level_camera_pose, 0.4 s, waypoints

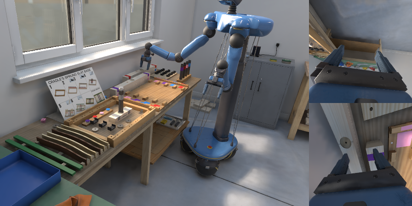R -55 679 2361, -13 99 9, 85 15 -51, 73. L 430 589 1495, -31 81 -49, 84 0 -54, 94. Base. Camera 790, 3 41 91, 100 -7 0
R486670840487599509585515449073 L608647624469581451584500446094 B500500500

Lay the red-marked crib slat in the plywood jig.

R480671853486599508586517452073
